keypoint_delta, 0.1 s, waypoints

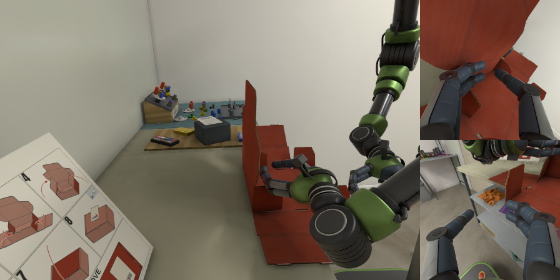R 374 373 548, -64 26 -72, -75 0 67, 56, tips 0 -37 145, 12 35 146, -12 36 147. L 134 299 567, -51 9 86, 78 -37 50, 15, tips 0 17 145, 12 -16 147, -12 -16 147. Base. Camera 399, -2 35 94, 100 6 0

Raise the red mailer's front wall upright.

R496530497504499496497499502t500500500i500500500m500500500 L501509501507495504497502498t500500500i500500500m500487503 B500501500
